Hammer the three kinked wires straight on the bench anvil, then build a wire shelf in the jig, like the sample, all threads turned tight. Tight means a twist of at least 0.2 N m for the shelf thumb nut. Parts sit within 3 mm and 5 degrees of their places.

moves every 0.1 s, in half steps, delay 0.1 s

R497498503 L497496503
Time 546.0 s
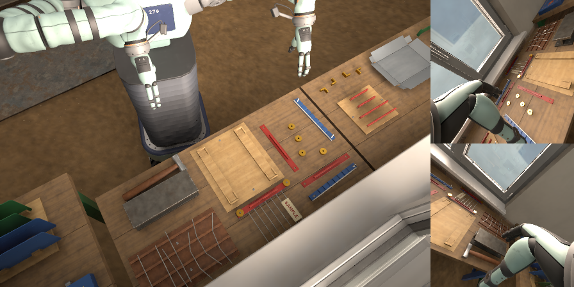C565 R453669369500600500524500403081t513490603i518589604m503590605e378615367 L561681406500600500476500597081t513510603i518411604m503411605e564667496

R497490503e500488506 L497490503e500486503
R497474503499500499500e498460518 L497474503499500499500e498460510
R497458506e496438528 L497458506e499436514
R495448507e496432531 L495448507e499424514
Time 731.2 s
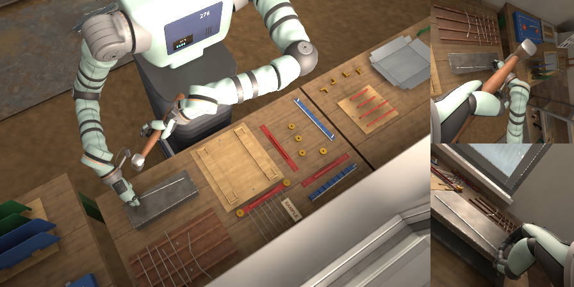C565 R433737308524597491548481414000t514533591i516543592m506538553e382710398 L445674343402508519502412547000t529445585i517464554m505466554e553649382

Li500495492
hold
hold
R500484503 L518502514t499497498
R501464501 L538510527496500496500
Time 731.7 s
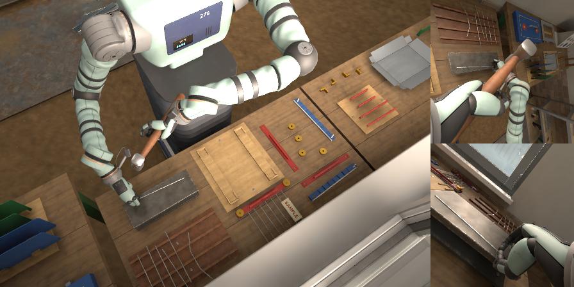C565 R433736308523597492548481414000t514533591i516543592m506538553e382710397 L445674344402508520502412547000t530446586i517464554m504466554e555650383

R506452500499504499500 L559516541493500493500i501495492
R513452499500510500500 L572522553493502493500
R524470497503522500500 L578524559493502490500
R533488492504532499500 L578526559493500490500
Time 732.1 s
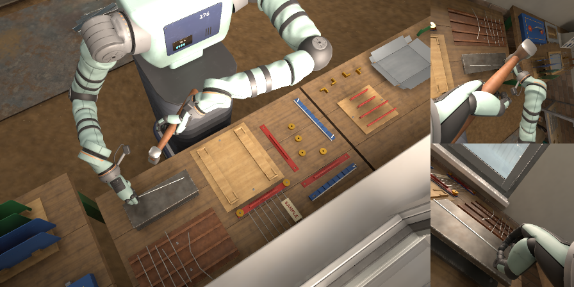C565 R434729308523597491544481412000t514533591i516543592m506538553e381709395 L457678351403512519499413549000t530445586i517464554m504466554e565649388

R536496489503536497500 L578528559493502490500
R539496489503536497500 L577528557493502490500
R539496489504536499500 L578526559493502490500
R539496489506536500500e576524482 L578526559493502490500
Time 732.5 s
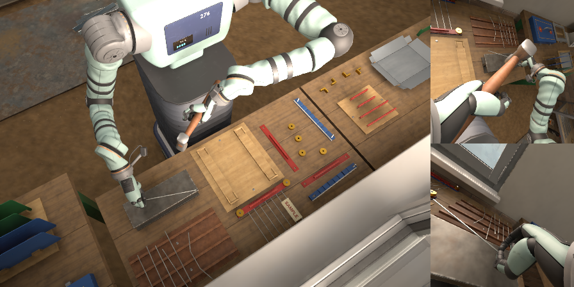C565 R442727305522597488520483403000t514533591i516543592m506538553e395717393 L474685363404520518493415552000t530445586i517464554m504466554e581648400

R539496489506536500500e555514474 L578528559493502490500i501496492
R537496490504538499500e540508467 L578528559493502490500t499496498m500501499
R536496489504538499500e537504464 L578526559493502490500
R537496488504536499500e540502461 L577528557493502490500
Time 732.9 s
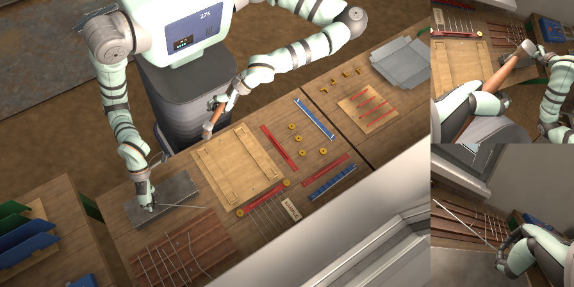C565 R450727302519597486492488401000t514533591i516543592m506538553e408720388 L491692376405527517487418555000t530445586i517464554m504466554e593648417

R537496488504536499500e544500460 L575526556495502491500
R537498488504536499500e549500461 L570524553495502491500
R537498488504536499500e551496461 L555518542495502491500m500500499
R535498488504538499500e553492460 L538512530
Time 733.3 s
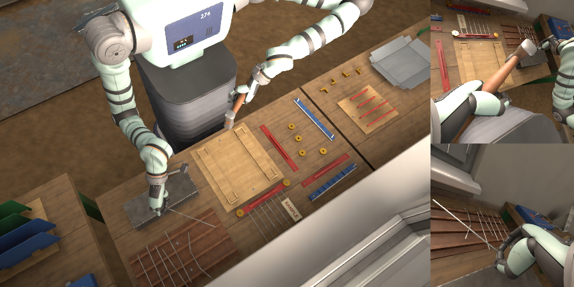C565 R458727299516598485464491407000t514533591i516543592m506538553e418720380 L508698387407533516482421558000t530445586i517464554m504467554e601646438

R535498488506538497500e554490462 L519506515497500497500t498497497
R536498486506536497500e561488466
R536496486504536499500e572486475
R537496488503536497500e580482484 Lm500499499
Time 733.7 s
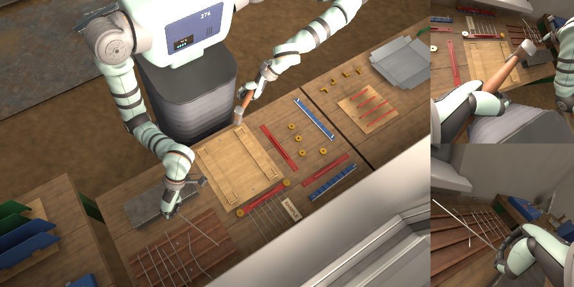C565 R467728296513598485439495421000t514533591i516543592m506538553e430718372 L514701391408535516480422559000t529445585i517464554m504467554e602645445

R536500489503536497500e577480487
R532506490504532499500e559478482 Lt499497499
R522524494503522500500e525486483
R510542496501512499500e498496489
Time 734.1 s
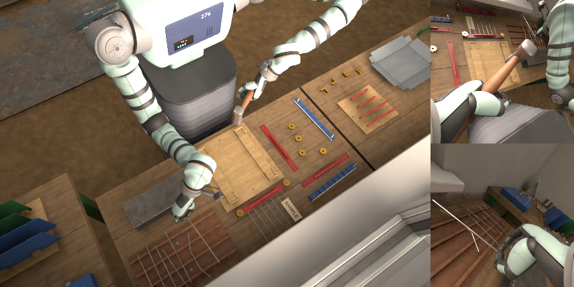C565 R476729292509598485419499441000t514533591i516543592m506538553e447714368 L514701391408535516480422559000t529445585i517464554m504466554e602645445

R500552500
R496550501
R499544501
R499538501 Lm501500499
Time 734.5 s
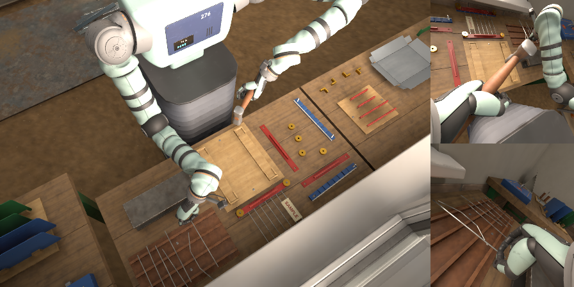C565 R476741292509598485417499444000t514533591i516543592m506538553e444715368 L513701391408535516480422559000t529445586i517464554m504466554e602645445

R499522501
L499496501
Lm500500499
hold
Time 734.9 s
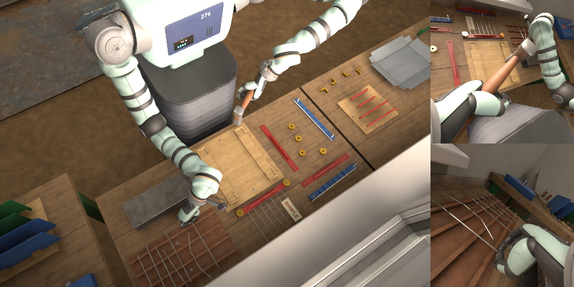C565 R476745292509598485417499444000t514533591i516543592m506538553e443715368 L514701391408535516480422559000t529445586i517464554m505466554e602645445

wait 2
R497498500
L494496500
hold
R497496500 Lm499500499
hold
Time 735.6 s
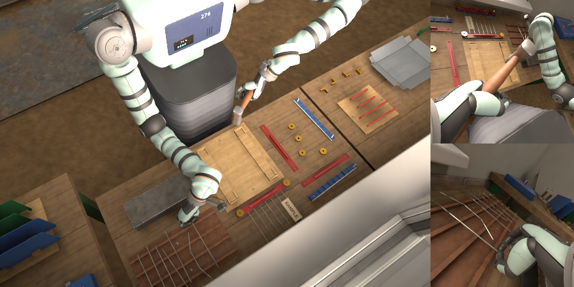C565 R476745292509598485417499444000t514533591i516543592m506538553e443715367 L513701391408535516480422559000t529445586i517464554m505466554e602645445

hold
R499504501494502497500 Lt500496498
R499512501490504495500
R499514501493504495500
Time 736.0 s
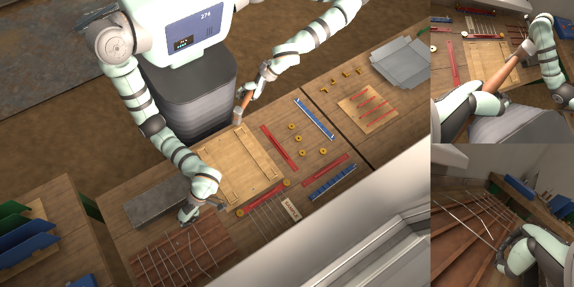C565 R476746292510598482416499445000t514533591i516543592m506538553e441715368 L513701391408535516480422559000t530445586i517464554m504466554e602645445

R497512500494502497500
R497506500 Lm501500499
hold
hold
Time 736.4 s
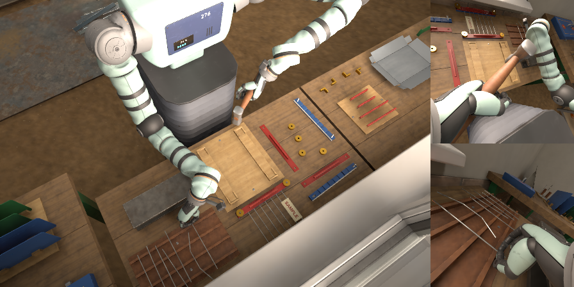C565 R476749291512597479416499446000t514533591i516543592m506538553e440716368 L513701391408535516480422559000t530445586i517464554m505466554e602645445

Rt501514492i504485488
R499498501t500505498i501494497
Rt500499500i500501500 Lt498497497m500501499
Rt500498500
Rt500498500i500502500
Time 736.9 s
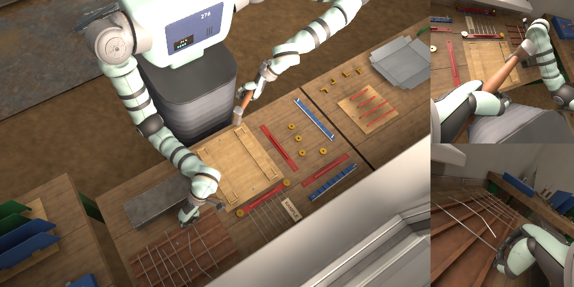C565 R476749292512597479416499446000t514532591i516543592m506538553e440716368 L513700391408535516480422559000t530445585i517464554m505466554e602645445

Rt500497500i500503500
Rt500493500i499509500m500499504 Lt499497499m500500499
Rt500495500m500499506
Rt500498500m500499506
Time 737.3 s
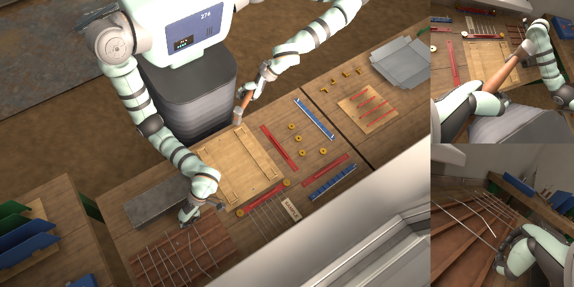C565 R476749292512597479416499446001t514529591i516547592m506537554e440716368 L513701391408535516480422559000t529445585i517464554m505467554e602645445

Rm500500505
R499494501
R499474501m500500502 Lm500499499
R499454496e509494489
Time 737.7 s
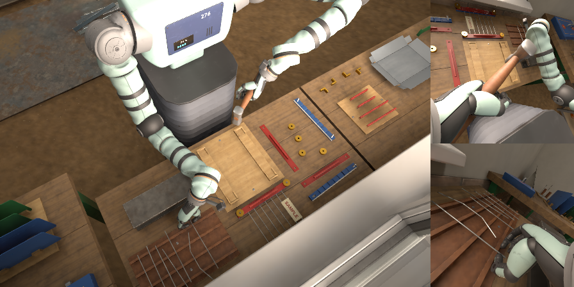C565 R476748292512597479416499446005t514527591i515553592m506536561e441716369 L513701391408535516480422559000t530445586i517464554m505467554e602645445

R503452465503500500500m500500501e518480460
R506460432504500502500e527462432 Li500495491
R508476414506500503500e527450419
R510492410506500503500e523442415
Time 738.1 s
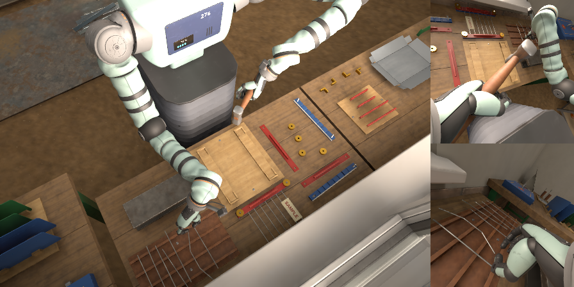C565 R478739281511598481416499446005t514527591i515553592m506536562e445708356 L513700391408535516480422559000t529445586i517464554m505466554e602645445

R510506418504500502500
R506516435503498500500 L499496501
R500526465501498499500 Li501495492
R498532489
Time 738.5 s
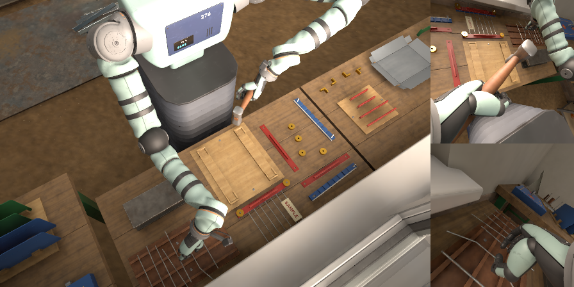C565 R480742265509599485416499446005t514527591i515553592m506536562e449698343 L513701391408535516480422559000t529445586i517464554m505466554e602645445

R497520500
hold
R497498503
Li501495492m500500499
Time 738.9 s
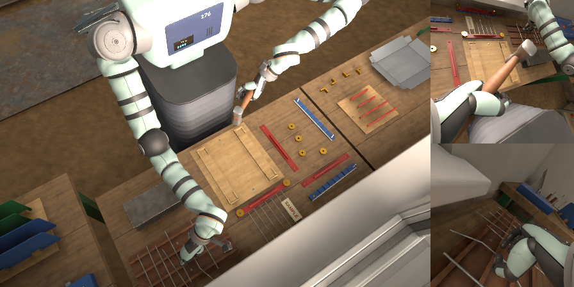C565 R479746264509598485416500446005t514527591i515553592m506536562e449698343 L513701391408535516480422559000t529445586i517464554m505466554e602645445

hold
hold
R499504501501502501500
R499510501501504501500
R500510500
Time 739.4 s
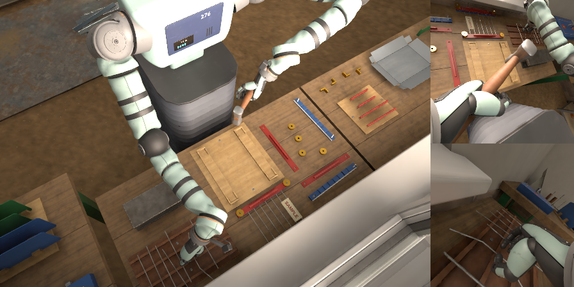C565 R479748264509599486415500447005t514527591i515553592m506536562e449697343 L513701391408535516480422559000t529445586i517464554m505466554e602645445

R500508500500502500500
R497504503
Lm500501499
Rt500499500
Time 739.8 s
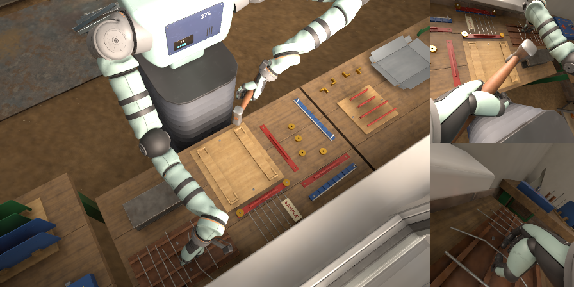C565 R480749264508599485415499448005t515527590i515553592m506536562e451696342 L513701391408535516480422559000t529445586i517464554m505466554e602645445

hold
Rt500501500i500497500
Rt500504500i500495500
Li502495492
Ri501495500
Rt500502501i501496501 Lm500500499
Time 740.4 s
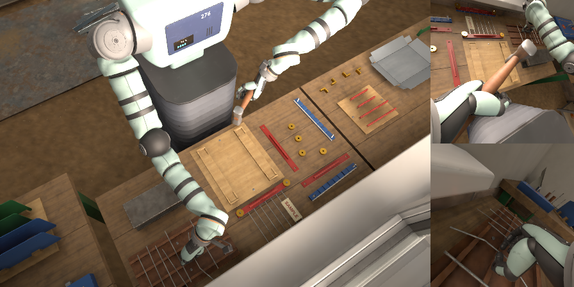C565 R480749264508599485415499448000t515530590i515548591m506536562e451696342 L513701391408535516480422559000t529445586i518464554m505467554e602645445

Rt500502500i501496500 Li501495492
Rt500503501i500496500
Rt500503501 Lm500499499
Rt500503500
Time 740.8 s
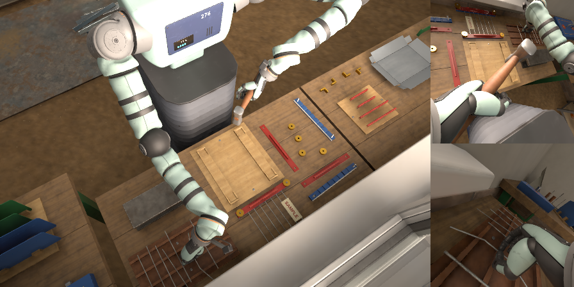C565 R480749264508599485415499448000t515532590i516543592m506536562e451696342 L513701391408535516480422559000t530445586i518464554m505466554e602645445

Rt500505497i501494496m500500499 Li500495492
Rt502512492i503488491m500500497
Rt503517488i504483486
Rm500500497
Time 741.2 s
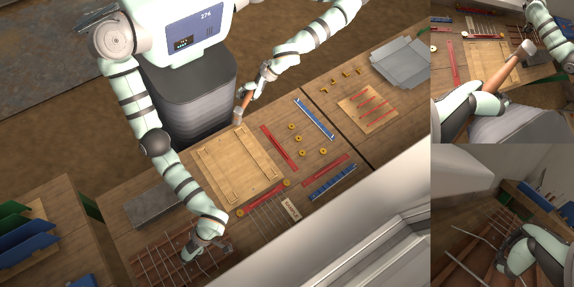C565 R480749264508599486415499448000t515533590i516543591m506536560e451696342 L513701391408535516480422559000t530445586i517464554m505466554e602645445

Rm500500497
Lt500496497
Rm500500497
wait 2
R499496501m500500498 Lt499497498
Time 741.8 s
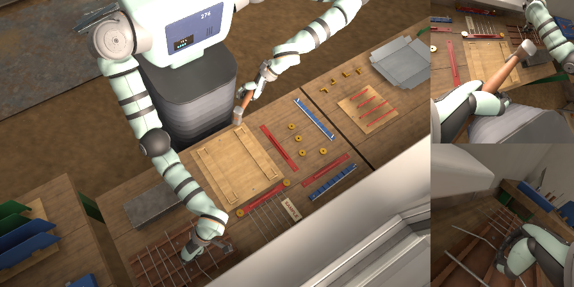C565 R480749264508599485415499448000t515533590i516543591m506537555e451696342 L513701391408535516480422559000t530445585i517464554m505466554e602645445

R499478501
R497452503t502515489i503485488m500501498
R489428515t501511493i502488492 Lm500500499
R480416529500498500500i502489492m500501499
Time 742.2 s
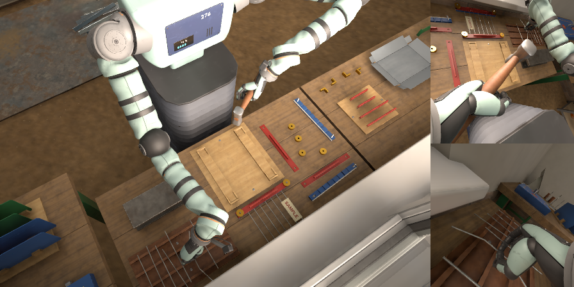C565 R479740265509599486415500448000t515533590i516543591m506537553e450698344 L513701391408535516480422559000t530445585i517464554m505466554e602645445

R466424531500490500500t502513492i503487491e472530523
R450440529500480500500t502515490i503486489 Lt498497499
R436466531501470501500t502516488i503484487
R426488535501466501500t502517488
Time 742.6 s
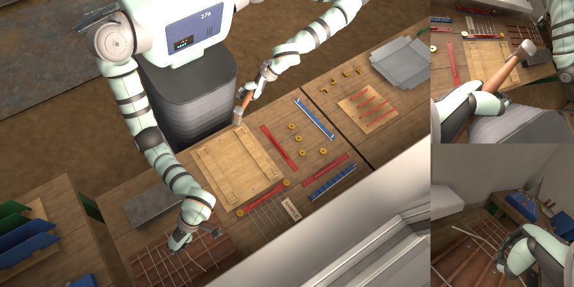C565 R469727272511599487423500436000t515533590i516543592m506538553e440707351 L513701391408535516480422559000t530445586i517464554m504466554e602645445

R422496536500464500500i504483487
R423496537500464500500i504483486e395526533
R425498539500464500500e392514533
R425500539500464500500e393506537
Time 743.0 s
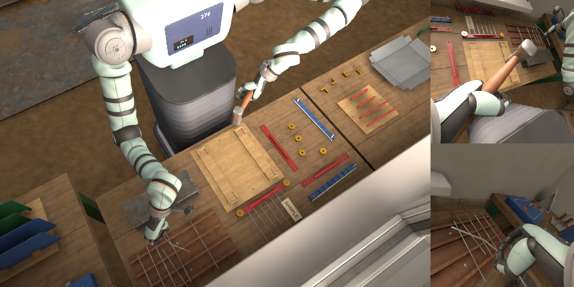C565 R454727279514599489441499419000t515533590i516543592m506538553e423712357 L513701391408535516480422559000t529445586i517464554m504466554e602645445

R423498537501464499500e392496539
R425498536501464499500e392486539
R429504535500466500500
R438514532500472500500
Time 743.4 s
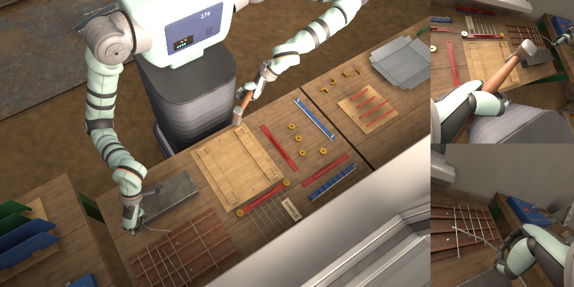C565 R436728288516598494469499405000t515533590i516543592m506538553e393710369 L513701391408535516480422559000t529445586i517464554m504466554e602645445

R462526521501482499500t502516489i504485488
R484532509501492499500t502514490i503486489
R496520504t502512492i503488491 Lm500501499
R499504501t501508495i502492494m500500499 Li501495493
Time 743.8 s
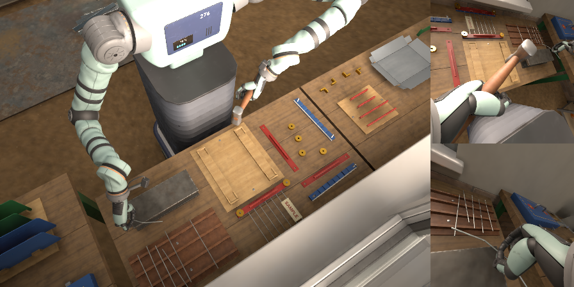C565 R431734291517598496477500403000t515533590i516543592m506538553e386709374 L513701391408535516480422559000t529445586i517464554m504466554e602645445

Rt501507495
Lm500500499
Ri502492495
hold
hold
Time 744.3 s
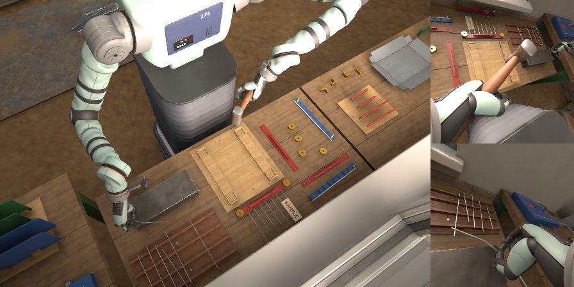C565 R431734291517598496477500403000t515532590i516543591m506538552e386709374 L513701391408535516480422559000t529445586i518464554m504467554e602645445

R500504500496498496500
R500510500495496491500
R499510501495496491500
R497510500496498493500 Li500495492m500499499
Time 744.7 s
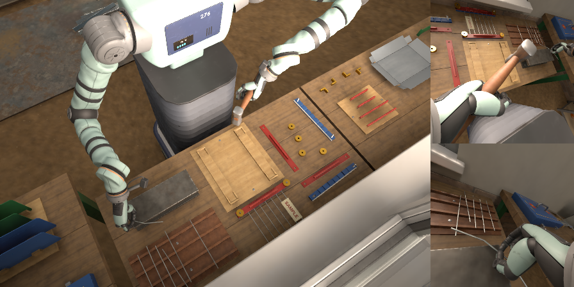C565 R431736290521598494479499402000t515532590i516543591m506538552e385708376 L513701391408535516480422559000t529445586i518464554m504467554e602645445

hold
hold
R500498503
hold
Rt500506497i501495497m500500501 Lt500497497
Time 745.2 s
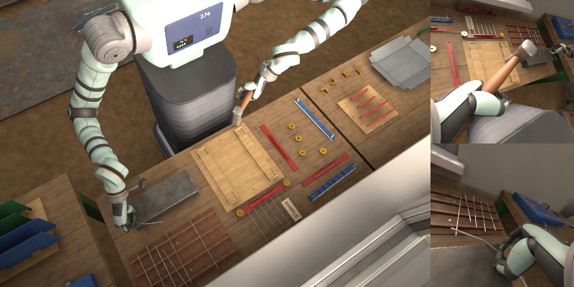C565 R431737290524597493479498402000t515532590i516543591m506538552e384708377 L513701391408535516480422559000t529445586i517464554m504466554e602645445

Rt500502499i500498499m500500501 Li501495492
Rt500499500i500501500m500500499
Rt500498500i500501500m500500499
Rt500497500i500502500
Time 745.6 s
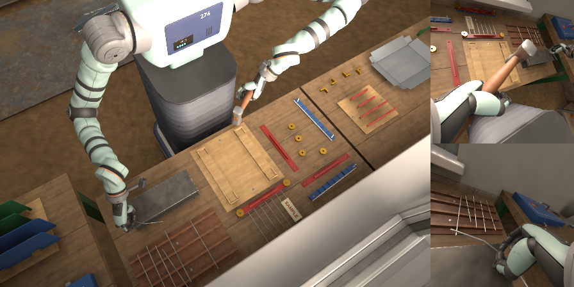C565 R431737290524597493479498402000t515532590i516543591m506538552e384708377 L513701391408535516480422559000t530445585i517464554m504466554e602645445

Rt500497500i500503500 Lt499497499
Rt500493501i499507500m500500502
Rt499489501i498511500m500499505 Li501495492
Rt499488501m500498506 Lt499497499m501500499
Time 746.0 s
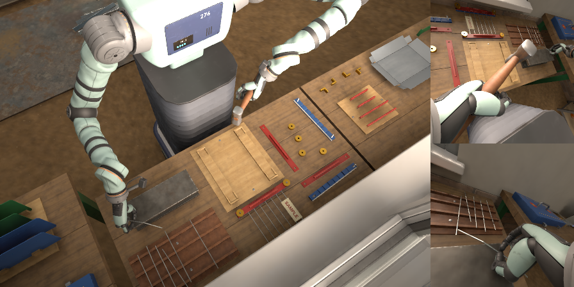C565 R431737290524597493479498402003t515527590i516548591m506538553e384708377 L513701391408535516480422559000t530445585i517464554m504466554e602645445

Rt499489501m500499506
R499494501m499500505
R497474503m499501504
R490456504499500496500t500502500
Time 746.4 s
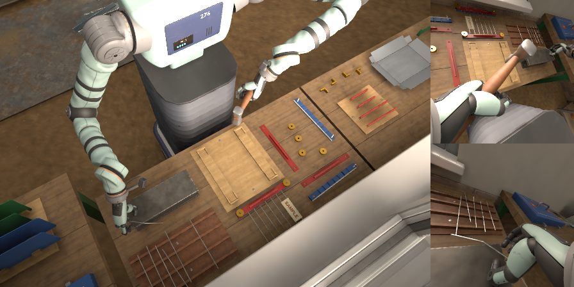C565 R431736290524597493479499402017t514516591i514556591m505536560e384708377 L513701391408535516480422559000t530445586i517464554m505466554e602645445

R463462512498500483500t500506500m500500502 Lm500500499
R434480519496502471500t500507499 Li501496492
R420490522493502466500 Lm499500499
R420496522493502466500t500503500
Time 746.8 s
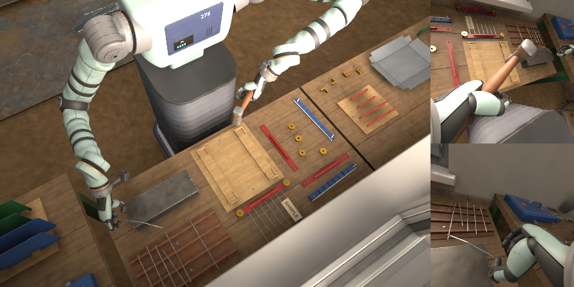C565 R421730293538592491478500402012t514521590i514556591m505536562e377705383 L513701391408535516480422559000t530445586i517464554m505466554e602645445

R441512516494502473500
R467528508495502483500 Lt498497497
R490536504498502491500
R506534500
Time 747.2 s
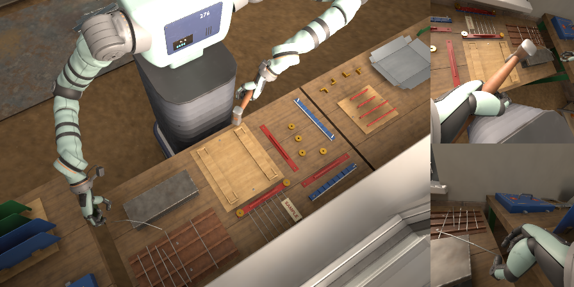C565 R411735295554583487477500403010t514523591i514556591m505536562e371702395 L513701391408535516480422559000t529445585i518464554m504466554e602645445

R507520502
hold
Lt499497499
hold
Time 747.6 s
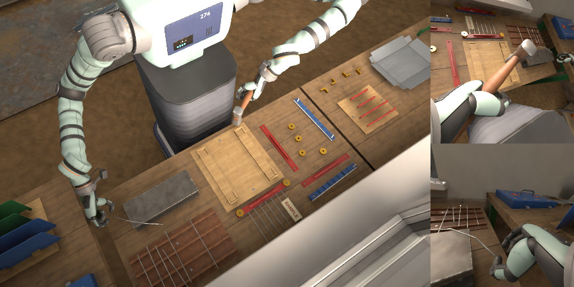C565 R412738295554583487477500403010t514523591i514556591m505536562e373703395 L513701391408535516480422559000t529445585i518464554m504466554e602645445

Lm501500499
hold
hold
hold
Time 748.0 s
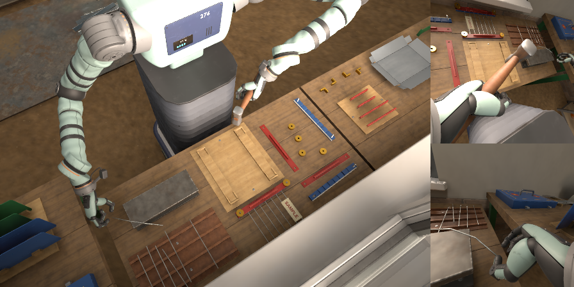C565 R412738295554583487477500403010t514523591i514556591m505536562e373703395 L513701391408535516480422559000t529445586i518464554m505466554e602645445

hold
hold
hold
hold
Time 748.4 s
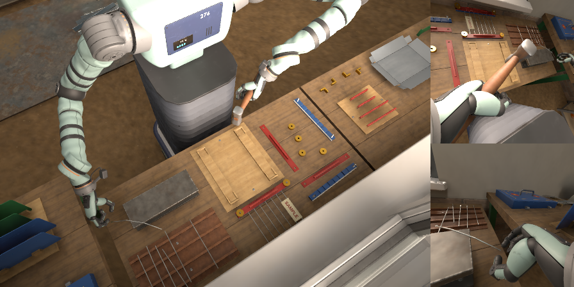C565 R412738295554583487477500403010t514523591i514556591m505536562e373703395 L513701391408535516480422559000t529445586i518464554m505466554e602645445

hold
hold
Lm499501499
hold
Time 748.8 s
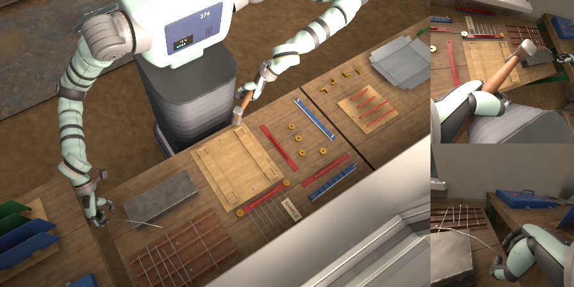C565 R412738295554583487477500403010t514523591i514556591m505536562e373703395 L513701391408535516480422559000t529445586i518464554m505466554e602645445

hold
Lm500500499
hold
hold
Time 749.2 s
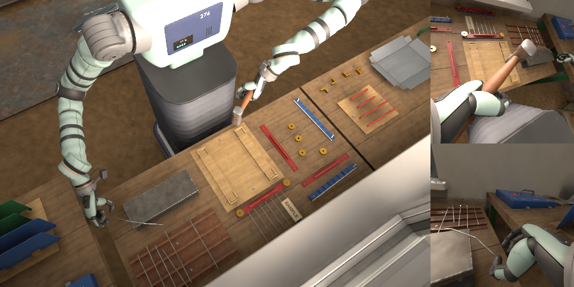C565 R412738295554583487477500403010t514523591i514556591m505536562e373703395 L513701391408535516480422559000t529445586i518464554m504467554e602645445

hold
hold
Li500495492m500499499
Lt500497498
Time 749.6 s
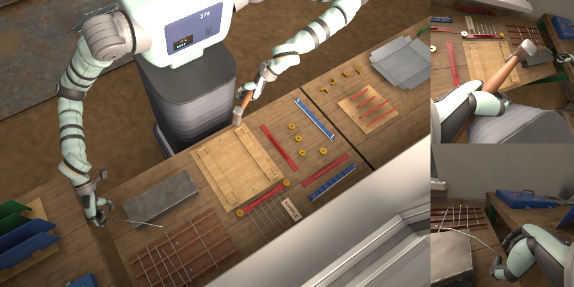C565 R412738295554583487477500403010t514523591i514556591m505536562e373703395 L513701391408535516480422559000t529445586i518464554m504467554e602645445

Lm501499499
hold
Lt499497498
hold
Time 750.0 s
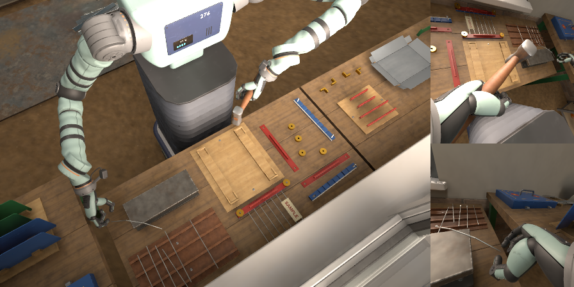C565 R412738295554583487477500403010t514523591i514556591m505536562e373703395 L513701391408535516480422559000t530445585i517464554m505466554e602645445

hold
hold
Lm500500499
hold
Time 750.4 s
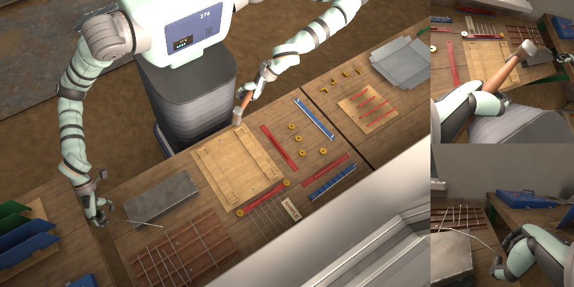C565 R412738295554583487477500403010t514523591i514556591m505536562e373703395 L513701391408535516480422559000t530445585i517464554m505466554e602645445

hold
Li501496491
hold
hold
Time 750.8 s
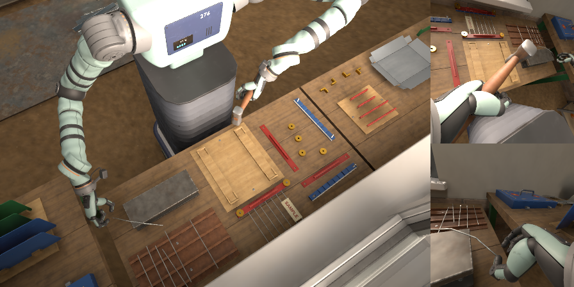C565 R412738295554583487477500403010t514523591i514556591m505536562e373703395 L513701391408535516480422559000t530445585i517464554m505466554e602645445

hold
Lm499500499
Li501495492
hold
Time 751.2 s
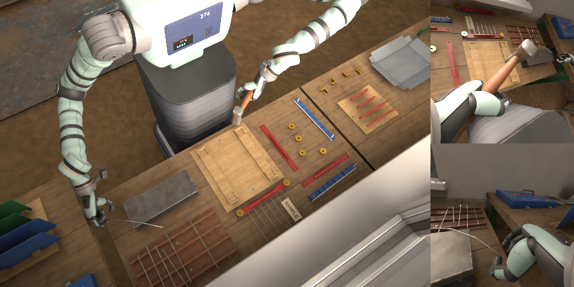C565 R412738295554583487477500403010t514523591i514556591m505536562e373703395 L513701391408535516480422559000t530445585i517464554m504466554e602645445

hold
hold
hold
Lm501500499
